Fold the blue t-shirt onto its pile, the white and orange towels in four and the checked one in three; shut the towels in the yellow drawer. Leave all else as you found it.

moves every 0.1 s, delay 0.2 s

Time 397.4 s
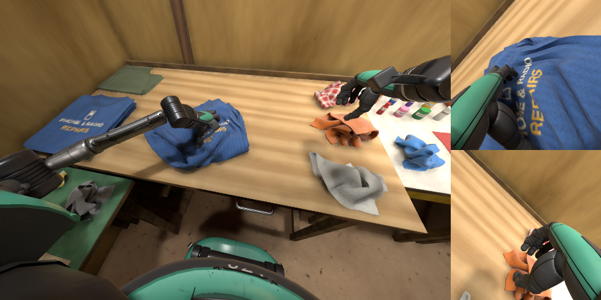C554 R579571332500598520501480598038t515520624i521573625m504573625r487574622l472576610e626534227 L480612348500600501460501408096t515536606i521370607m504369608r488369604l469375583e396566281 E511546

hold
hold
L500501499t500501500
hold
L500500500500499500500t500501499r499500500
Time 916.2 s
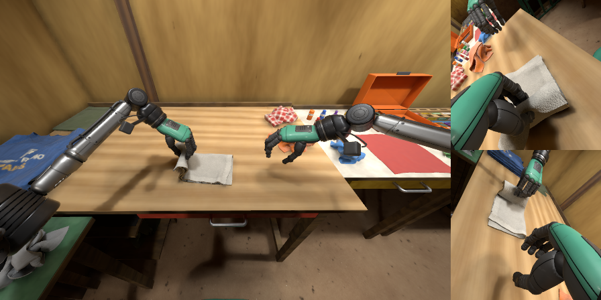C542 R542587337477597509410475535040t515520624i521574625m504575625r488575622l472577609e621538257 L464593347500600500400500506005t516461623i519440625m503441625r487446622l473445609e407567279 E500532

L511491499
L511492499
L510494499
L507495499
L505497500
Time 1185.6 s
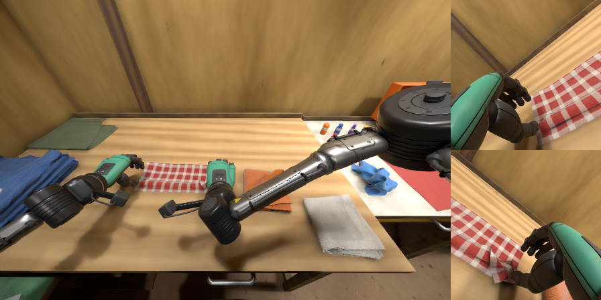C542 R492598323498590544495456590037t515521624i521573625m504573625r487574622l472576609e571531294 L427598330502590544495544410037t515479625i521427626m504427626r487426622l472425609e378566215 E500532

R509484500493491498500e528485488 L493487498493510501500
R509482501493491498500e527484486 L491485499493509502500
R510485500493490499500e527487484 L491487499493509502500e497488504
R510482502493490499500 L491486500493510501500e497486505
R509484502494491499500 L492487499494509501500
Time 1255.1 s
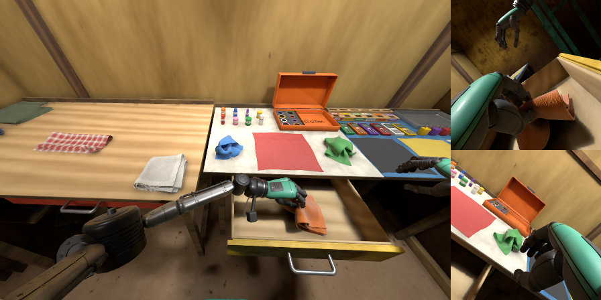C542 R627587315497585552495448585030t515525624i521569626m504569625r488570622l472572610e601590199 L562625317563577497423563503004t518458622i524439626m503439625r487445623l472445609e445586278 E500532

L491507500500500501500e495501499
L492507500500500502500e495501500
L492506500500500502500
L491506500500500502500
L492506500
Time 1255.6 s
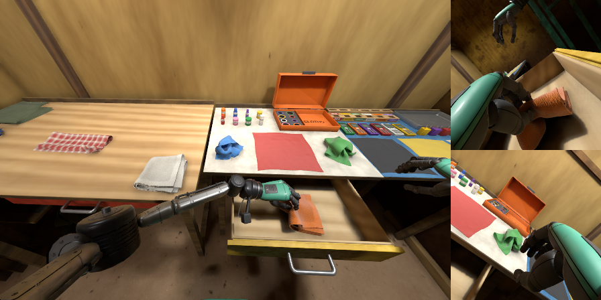C542 R627587315497585552495448585030t515525624i521569626m504569625r488570622l472572610e601589199 L558629318560580498420561503004t518458622i524439626m503439625r487445623l472445609e442585279 E500532

L493506500500500501500
L493505500500500501500
L495504500500500501500
L497503500500500501500
L498501500
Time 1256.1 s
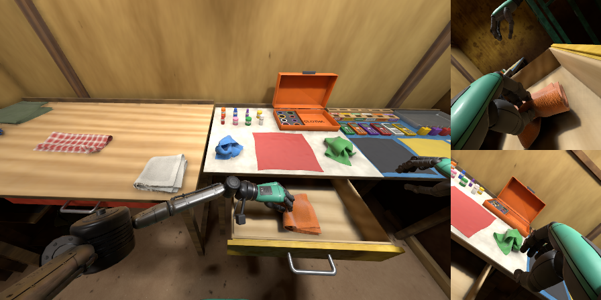C542 R627587315497585552495448585030t515525624i521569626m504569625r488570622l472572610e601590199 L554632318559581498419559503004t518458622i524439626m503440625r487445623l472445609e439586278 E500532

hold
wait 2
L500500500
L499501500500500501500
L498503500500500502500
L497504500500500502500
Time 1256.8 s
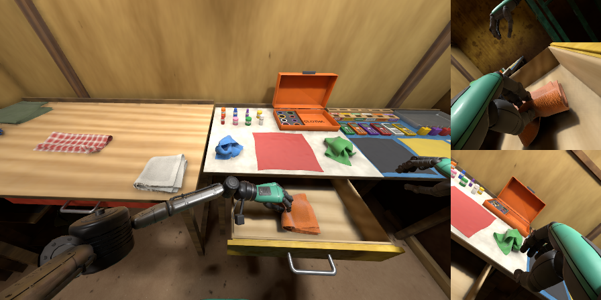C542 R627587315497585552495448585030t515525624i521569626m504569625r488570622l472572610e601590199 L553633318558581498419558503004t518458622i524439626m503440625r487445623l472445609e438586278 E500532

L497504500500500503500
L497505500500500503500
L497505500500500503500
L496506500500500503500
L497505500500500503500
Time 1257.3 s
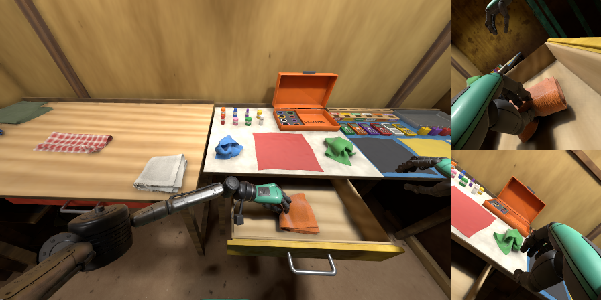C542 R627587315497585552495448585030t515525624i521569626m504569625r488570622l472572610e601590199 L551635318554584498416554503004t518458622i524439626m503440625r487445623l472445609e438585279 E500532

L497505500500500503500i496521492
L498504500500500503500
L498503500t502473486
L498502501500500505500t501480491i498516494m501509497r501500499l500498500
L498501501500500509500t500495498i499507497m501504498r501497499l500494500
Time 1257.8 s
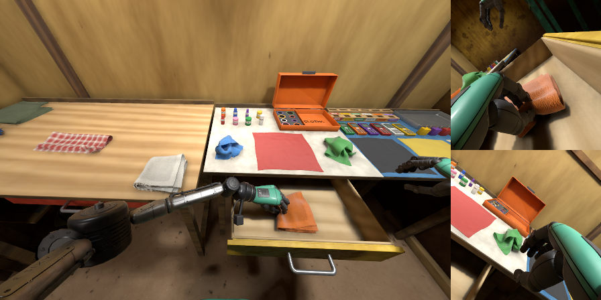C542 R627587315497585552495448585030t515525624i521569626m504569625r488570622l472572610e601590199 L550637318550587498413550504004t517459622i521439626m503440625r487445623l472445609e438583280 E500532

L498501500500500510500t499508502i500499499m501498500r501493499l501492500e502478516
L498501500500500508500i500501499m501500499r500495499l500494500
L498500500500500507500t498511501i500496500m501497500r500492500l500492500
L498500500500500506500t498506500i500498500m500499500r500495500l500496500
L498500500500500506500t498509500i500494500m500495500r500492500l500494500
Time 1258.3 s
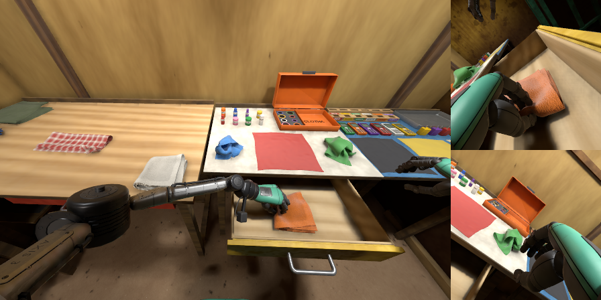C542 R627587315497585552495448585030t515525624i521569626m504569625r488570622l472572610e601590199 L549637318538592499408538504015t516467625i521438625m504437625r488438621l473438609e438576286 E500532

L498500500500500505500t500502500i500497500m500498500r500495500l500498500
L498500500500500504500t500503500i500493499m500495499r500492500l500495500
L498500500500500504500t501500500i500497500m500497499r500495500l500497500
L498500500500500504500t500503500i500496500m500495499r500493500l500495500
L498499501500500503500m500496500
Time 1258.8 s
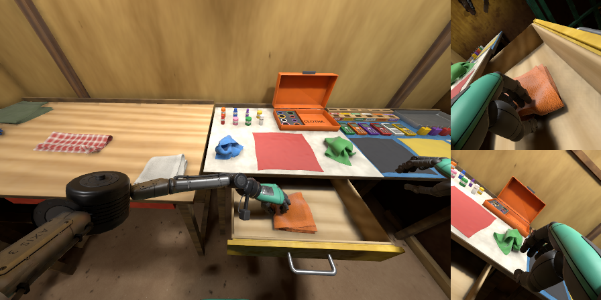C542 R627587315497585552495448585030t515525624i521569626m504569625r488570622l472572610e601590199 L548637318530595499405530504029t515475625i521431625m504430625r488429621l473430609e439570289 E500532

L498499500500500503500t500505500i500497500m500495500r500494500l500495500
L498499500r500497500l500497500
L498499500500500502500t500505500i500495500m500495500r500495500l500495500
L497500500500500502500r500497500l500497500
Li500496500
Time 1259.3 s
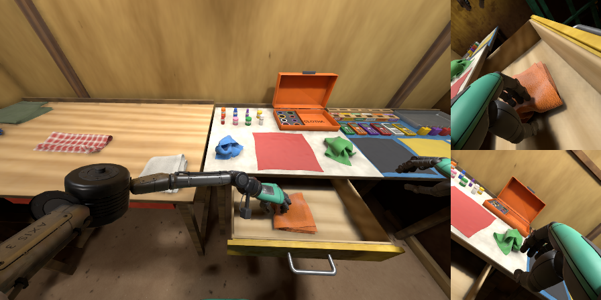C542 R627587315497585552495448585030t515525624i521569626m504569625r488570622l472572610e601589199 L546637318525597499403525504039t515479625i521426625m504424625r488422621l473424609e440566291 E500532

Li500499500m499500500r500500501
Li500501500r500501500
Li500502500m500502501r500502500
Lt501502500i500499500m500500501r500501500l500498500
L500498500i500499500
L500495500l500498500
L499492500t500501500m500501500r500501500
L498489500e498488504
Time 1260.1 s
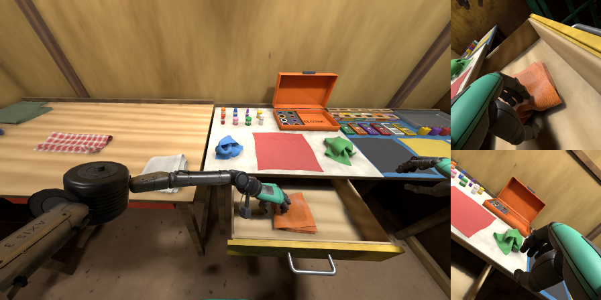C542 R627587315497585552495448585030t515525624i521569626m504569625r488570622l472572610e601589199 L546636318524597499403524504047t515483625i521422625m504421626r488420621l473420609e439565291 E500532

L498486500e497486504
L498483500t500503500i500497500m500498500r500498500l500497500e495488504
L497484499t500504500i500496500m500496500r500496500l500496500
L496484500
L495484501r500498500
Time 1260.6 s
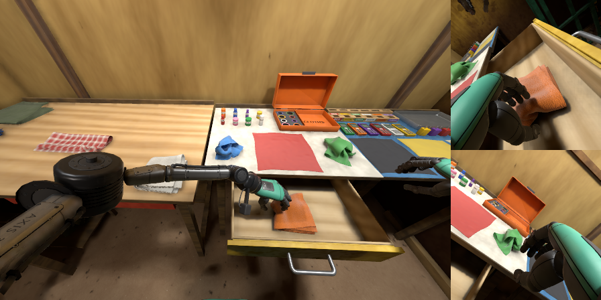C542 R627587315497585552495448585030t515525624i521569626m504569625r488570622l472572610e601590199 L545630318524597499403524504048t515484625i521422625m504422626r488421621l473419609e438560293 E500532

L494485500499500499500
L493485500
L492485500500500499500
L492485501500499499500
L492485501500499499500
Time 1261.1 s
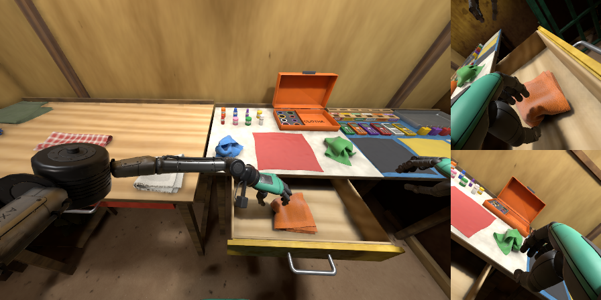C542 R627587315497585552495448585030t515525624i521569626m504569625r488570622l472572610e601590199 L542622318524597499403525504055t515488625i521419625m504418626r488418621l473416609e433555294 E500532

L492486500500500499500e490491499
L492486500500500498500e490491499
L492485500e489492499
L492486500
L491486501499500499500
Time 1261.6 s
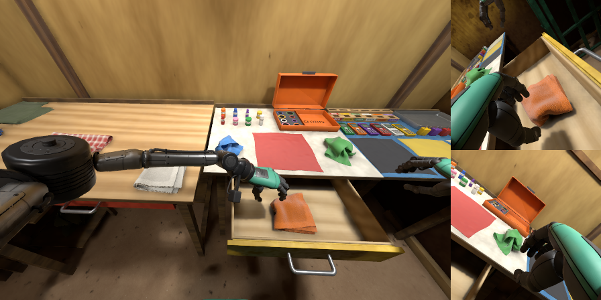C542 R627587315497585552495448585030t515525624i521569626m504569625r488570622l472572610e601590199 L538614319527596500404527503055t515488625i521419625m504418626r488418621l473416609e427551293 E500532

L492485500
L492487500500499499500
L494488500
L495492500
L497494500
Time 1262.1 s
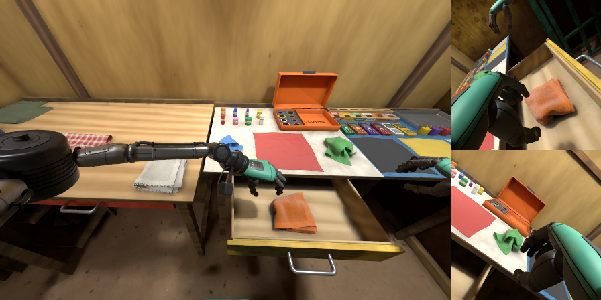C542 R627587315497585552495448585030t515525624i521569626m504569625r488570622l472572610e601589199 L534607319529596499404529502055t515488625i521419625m504418626r488418621l473416609e421547292 E500532

hold
L499499500500500499500
hold
hold
L501501500t500503500i500497500m500498500r500498500l500497500
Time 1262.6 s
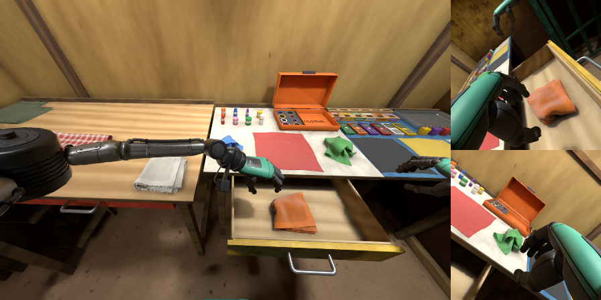C542 R627587315497585552495448585030t515525624i521569626m504569625r488570622l472572610e601589199 L532604319529596500404529502055t515488625i521419625m504418626r488418621l473416609e419546291 E500532

L502503499t500505500i500495500m500495500r500495500
L504506499500500499500t500505500
L505508498
L506510498500501498500
L507511498500501498500
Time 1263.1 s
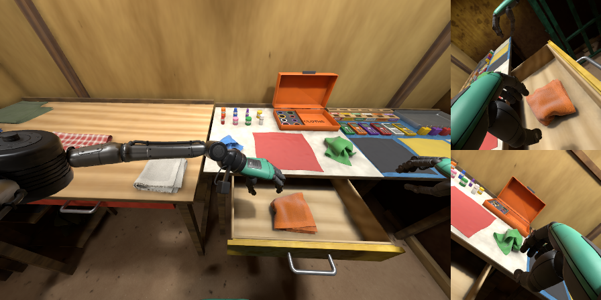C542 R627587315497585552495448585030t515525624i521569626m504569625r488570622l472572610e601589199 L533605319530595500405530502062t515492625i521414625m504414626r488414622l472413609e420548292 E500532

L507512498500500498500e506508500
L507511498500500498500
L507511497
L507512497500500498500
L507511498500500498500
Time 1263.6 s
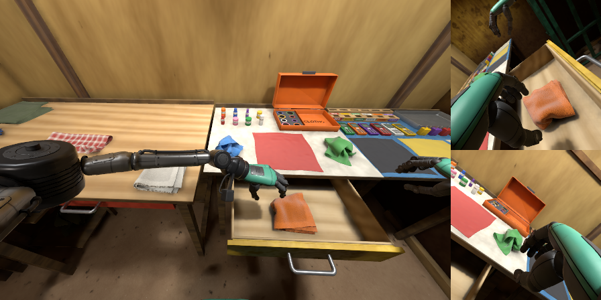C542 R627587315497585552495448585030t515525624i521569626m504569625r488570622l472572610e601590199 L536611318533594499406533502064t515493625i521414625m504413626r488413621l472413609e422553292 E500532

L507511498500500498500
L507511498500500498500
L507511498500501498500
L507512498500501498500
L507511498500500498500
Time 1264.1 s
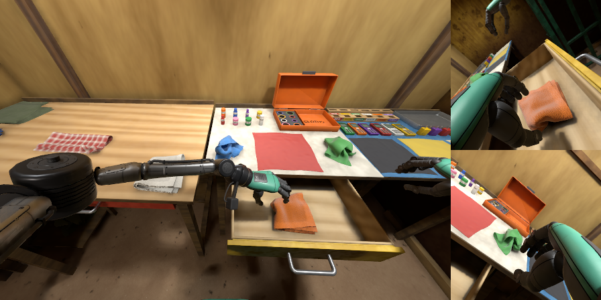C542 R627587315497585552495448585030t515525624i521569626m504569625r488570622l472572610e601590199 L540618317536593499407536503064t515493625i521414625m504413626r488413621l473413609e426560291 E500532

L507511498500500498500
L507511498500500498500
L507512499500500498500
L507511499500500497500
L507511499500500496500e506514494
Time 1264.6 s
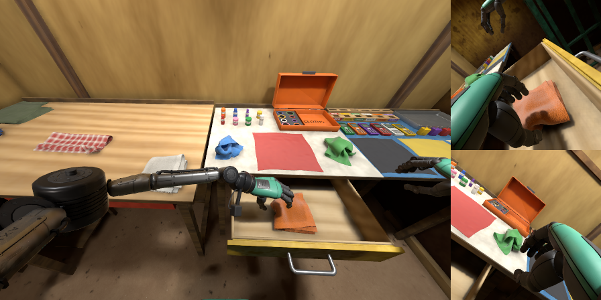C542 R627587315497585552495448585030t515525624i521569626m504569625r488570622l472572610e601590199 L544624316540592498408540503064t515493625i521414625m504413626r488413621l473413609e429567289 E500532

L507510499500500496500
L508510499500500496500
L508509499500500496500t500502500i500498500m500498500r500498500l500497500
L508508500501500496500
L509506500501500496500m500499500
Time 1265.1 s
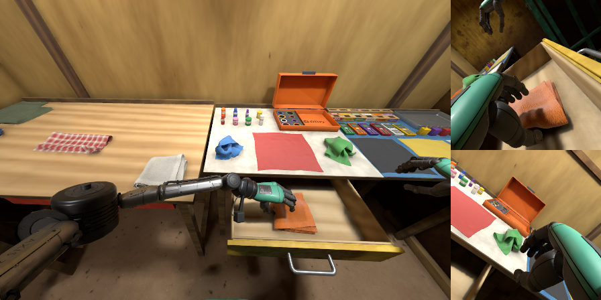C542 R627587315497585552495448585030t515525624i521569626m504569625r488570622l472572610e601590199 L549630315546589497411546503064t515493625i521414625m504413626r488413621l473413609e433575285 E500532

L510506500500500497500l500499500
L511505500499500497500
L511503500
L510502500500500498500
L507501500
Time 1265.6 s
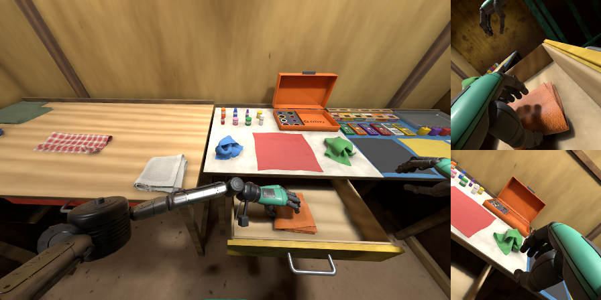C542 R627587315497585552495448585030t515525624i521569626m504569625r488570622l472572610e601590199 L554634315551586497414551503068t515495625i521412625m504412626r487411621l472410609e438582281 E500532

L505501500
hold
hold
hold
L500499501501500500500t500501500i500498500m500498500r500499500l500498499
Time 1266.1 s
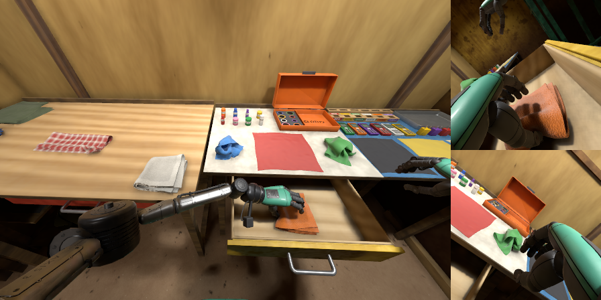C542 R627587315497585552495448585030t515525624i521569626m504569625r488570622l472572610e601590199 L557634315553585497415553503068t515495625i521412625m504412626r487411621l472410609e442583280 E500532

L500499502
L500500504501500500500
L500500506502500500500r500499500
L500500507502500500500
L500500508503500500500
L500500508503500501500
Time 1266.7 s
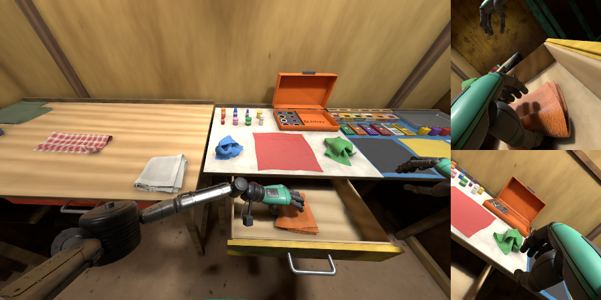C542 R627587315497585552495448585030t515525624i521569626m504569625r488570622l472572610e601590199 L557634317553585499415553504071t515496625i521410625m504410626r487410621l473411609e443583281 E500532

L500500508502500501500t500502500i500498500m500498500r500498500l499495498
L500500508502501501500
L500500508503501501500t500502500
L501499509504501501500
L501500508504501501500
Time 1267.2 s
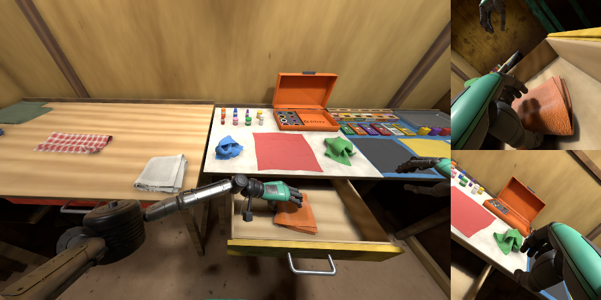C542 R627587315497585552495448585030t515525624i521569626m504569625r488570622l472572610e601590199 L557635321552586502414551507073t515497625i521409625m504409626r487408622l473411609e445583281 E500532

L500500508503501501500
L500500508503501502500
L501500508504501502500e506493505
L501501508504501502500
L500500508503501501500
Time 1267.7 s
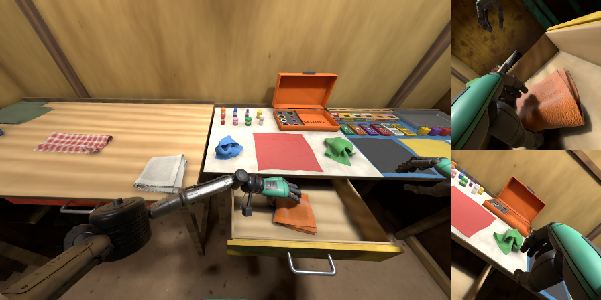C542 R627587315497585552495448585030t515525624i521569626m504569625r488570622l472572610e601590199 L558635326550587507414549512075t515498625i521408625m504408626r487408622l473410609e448582282 E500532

L500500506502501501500
L501500504502501501500
L500500504
hold
hold
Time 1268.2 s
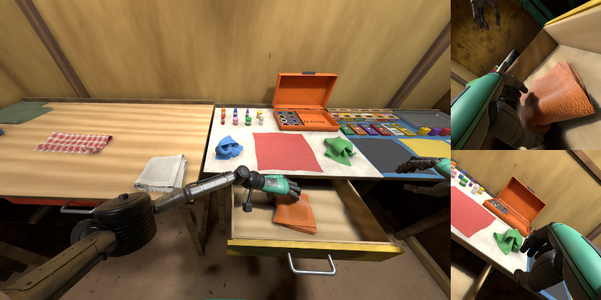C542 R627587315497585552495448585030t515525624i521569626m504569625r488570622l472572610e601590199 L558635330548587510413546516075t515498625i521408625m504408626r487408622l473410609e451579283 E500532

hold
L499499500501500501500
L496498500501500502500
L493495501501500503500
L490493501500500503500t500498500i500503500m500503500r500503500l499501500
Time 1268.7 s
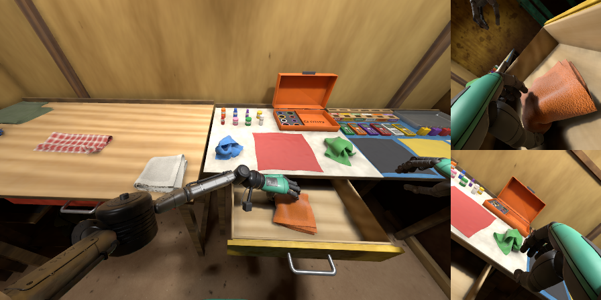C542 R627587315497585552495448585030t515525624i521569626m504569625r488570622l472572610e601590199 L558635330547588511412545517075t515498625i521408625m504408626r487408622l473410609e451579283 E500532

L488492500500500504500t500496500i500505500m500505500r500505500
L487490501499499504500
L488488500499499504500t500497500i500502500m500501500
L488487499498499503500t500489500i500506500m500503500
L489487499498499503500t500499500i500501500m500501500
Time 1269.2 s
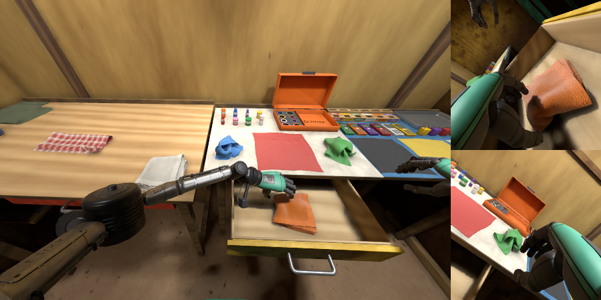C542 R627587315497585552495448585030t515525624i521569626m504569625r488570622l472572610e601590199 L552632331541590512409539516068t515495625i521413625m504412626r487412621l473414610e445575286 E500532

L489487499498499503500t500493500i500504500m500503500
L490485499499499504500t500504500i500497500m500499500l499496499e488482508
L489485499499499504500e489480508
L490485499498499503500l499496499e490482506
L490485499498499503500t500498500i500503500m500503500r500503500l500500499
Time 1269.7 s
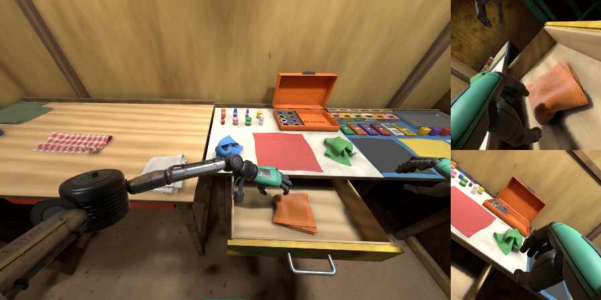C542 R627587315497585552495448585030t515525624i521569626m504569625r488570622l472572610e601590199 L546624330535593510407534513058t515489625i521416625m504414626r487413622l473414610e437567290 E500532

L489486498498499503500i500503500m500501500r500505500l500505500
L489486498498499502500t500485499i499508500m500504499
L489487497497500501500t500498500i500502500m500503500
L489486497497500500500t500491499i500506500m500504500
L488486497497499500500t500505500i500499500m500501500
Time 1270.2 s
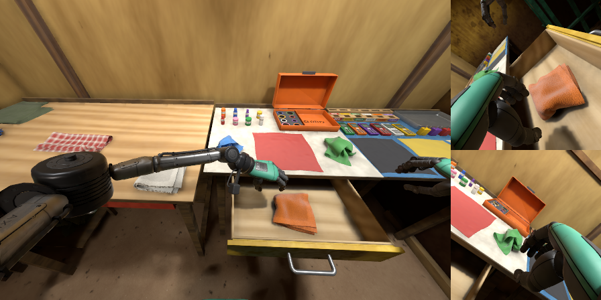C542 R627587315497585552495448585030t515525624i521569626m504569625r488570622l472572610e601590199 L540617330530595508405530510056t515487625i521417625m504415625r487417622l472415609e431559292 E500532

L488486496497499500500t500504500
L488487496497499500500
L489487497497499500500
L489486497497499501500
L489486496497499501500e489488499
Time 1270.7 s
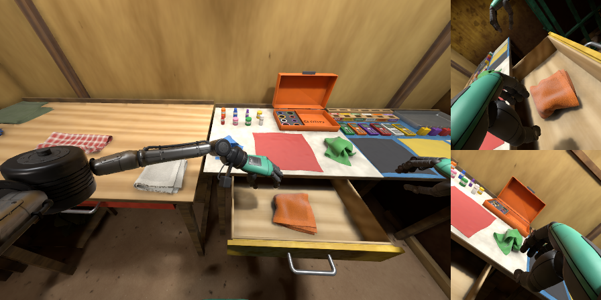C542 R627587315497585552495448585030t515525624i521569626m504569625r488570622l472572610e601590199 L534610328530595503405530507054t515487625i521419625m504418625r487417622l472416609e424555292 E500532

L490488496498499500500
L491490497498499500500
L493492498
L495494499499500500500
hold
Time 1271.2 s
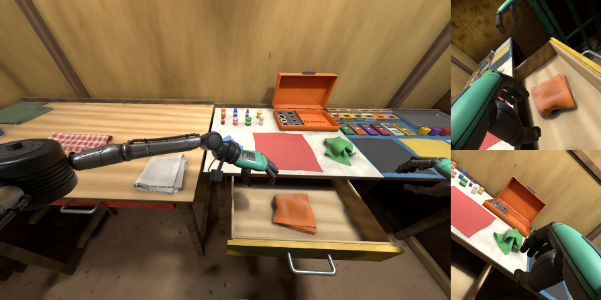C542 R627587315497585552495448585030t515525624i521569626m504569625r488570622l472572610e601590199 L528603326530596500405530504054t515488625i521419625m504418625r487417622l472416609e419551291 E500532

hold
hold
R497501501t500495500i500505500m500505500r500505500l500504500 L497498501m500501500
R494502501499501500500t500490500i500510500m500510500r500510500l500510500 L493496501
R489503501498501500500 L487493501
R484504502498502500500 L482490502
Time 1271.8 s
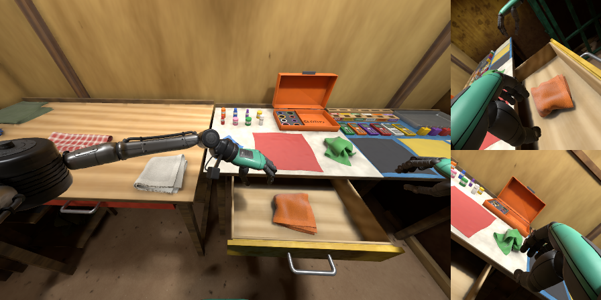C542 R627587315497585552495448585031t515524624i521570626m504570625r488571622l472573610e601590199 L527602325530596499405530504054t515488625i521419625m504418625r487417622l472416609e417550290 E500532

R480506503497502500500 L477488503500499499500
R479507503497502500500 L476486502e481493491
R478507503497502500500 L475486503e482492491
R478507503497502500500 L475486503e483494491
R479508503496502500500 L475487503499500500500e483496490
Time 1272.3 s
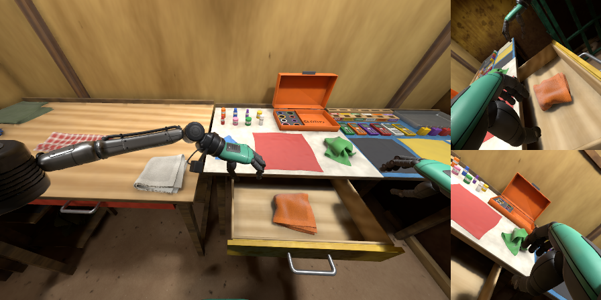C542 R618590316498588548498452588049t515515624i521579626m504579625r488580622l472582610e599590198 L517596327530595499405530503054t515488625i521419625m504419625r487418622l472416609e409548286 E500532

R479507503497502500500 L475486503e484496489
R478506503497502500500 L475486503500499500500e485496489
R478507503497502499500t500498500i500502500m500502500r500502500l500501500 L475488502e484495488
R478508503496503500500t500495500i500505500m500505500r500505500l500505500 L475489503
R478507503497503500500t500495500 L474490504499500499500
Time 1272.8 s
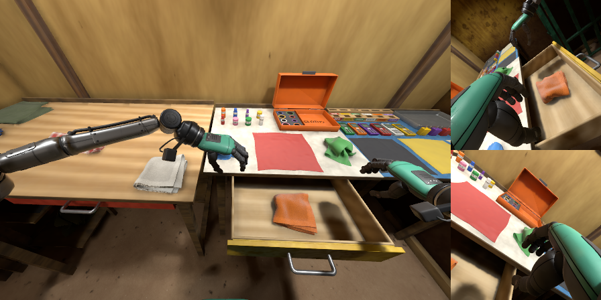C542 R607594318500590543501457590049t515515624i521579626m504579625r488580622l472582610e597592198 L503589328531595499405531502054t515488625i521419625m504419625r487418622l472416609e400546281 E500532

R478507502497502500500 L473493504
R477507501497502500500 L472496504
R476507501496502500500 L473498504
R476507501496502501500 L473499504e490497489
R476507501497502501500 L472500505500500500500
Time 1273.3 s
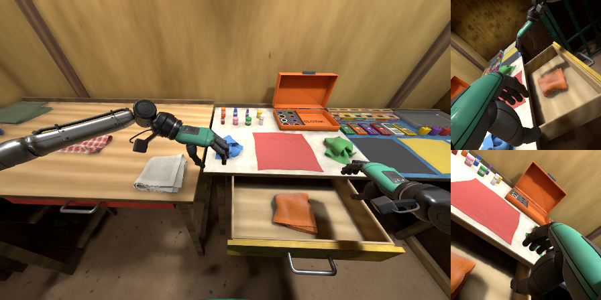C542 R595598319503593537506463593059t515510625i521584626m504584625r487584622l472587610e595595201 L489584330532595499405532502054t515488625i521419625m504419625r487418622l472416609e393545274 E500532

R476507501497502500500 L471500505
R476508501497503500500 L472501504
R476507502497503500500 L472499505
R476507502497502501500 L472500505
R477507501497502501500 L472500505
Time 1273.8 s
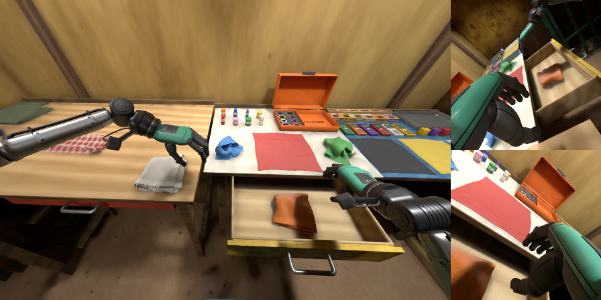C541 R582603319503595531510469594059t515510625i521584626m504584625r487585622l472587610e591599205 L474584333532595499405532502054t515488625i521419625m504419625r487418622l472416609e388545269 E500532

R476507501496502500500 L472500505
R476507501496502500500 L472499504e495496494
R477508501497502501500 L472500504
R477508501497503501500 L472500505
R478508501497503500500 L472501505500500500500
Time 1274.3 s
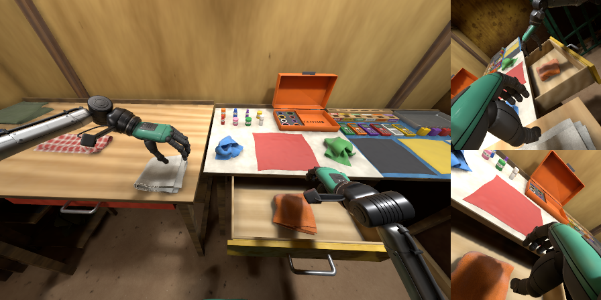C542 R569607320504597525514475596059t515510625i521584626m504584625r487585622l472587610e586603211 L459584335532595499405532502054t515488625i521419625m504419625r487418622l472416609e385545265 E500532

R481509501497502500500 L472502504
R485511501497502501500 L473504504
R488513501496502501500 L474506504500501500500
R491514501496502501500 L474508504
R493514500497502501500 L474509504
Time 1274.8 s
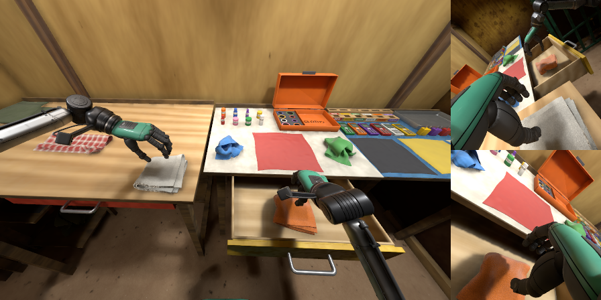C542 R558612320504598519519480596059t515510625i521584626m504584625r487585622l472587610e580606216 L444585338532595499405532502054t515488625i521419625m504419625r487418622l472416609e383545262 E500532

R494515500497502500500 L474510504e501499502
R494515500497502500500 L474510503500501500500
R495514501497502501500 L476508504
R496512501498502501500 L479508503
R497509500498502500500 L484506502
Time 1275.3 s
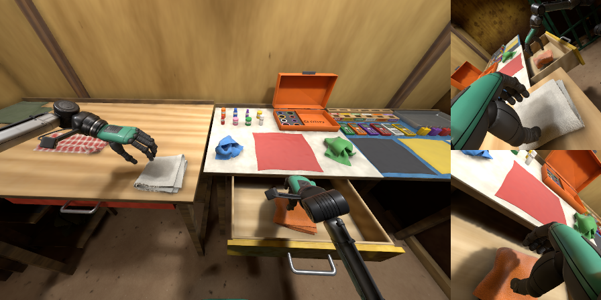C542 R554620320504599513523487596059t515510625i521584626m504584625r487585622l472587610e576608217 L429590340533594499406533503054t515488625i521419625m504419625r487418622l472416609e383546263 E500532

R498506500 L490504501
L496501501
L499500500
hold
hold
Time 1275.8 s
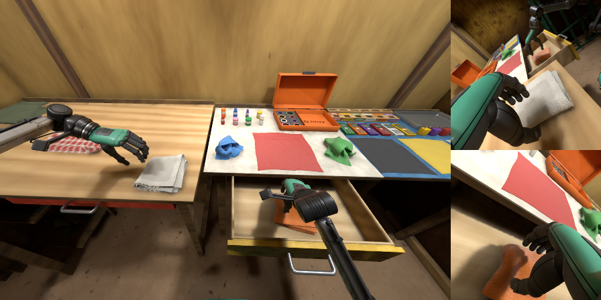C542 R553624321503599510525490596059t515510625i521584626m504584625r487585622l472587610e574608217 L422593341533594499406533503054t515488625i521419625m504419625r487418622l472416609e385547264 E500532

R499501499502500500500t500506500i500495500m500495500r500495500l500496500
R499502498504500499500
R499504496507500498500m500495500r500495500
R499506495511500497500t501503500m500499500l500497500
R499508495513500497500t501510499i500495500m500498500
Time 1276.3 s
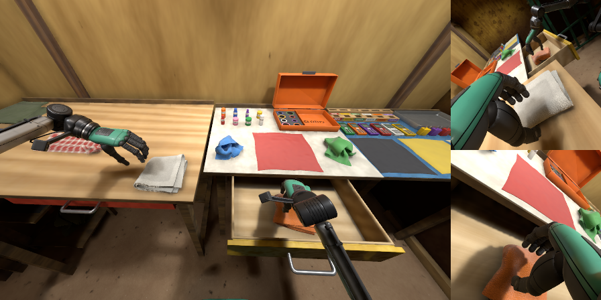C542 R553625320504599514525486596050t515514625i521580626m504580625r488580622l472583610e574608216 L422593341533595499406533503054t515488625i521419625m504419625r487418622l472416609e384547264 E500532

R499508495514500497500t500499500i500499500m500499500
R498509495513500497500t500498500
R498510496510499497500
R499510497506499498500
R499510498503500499500
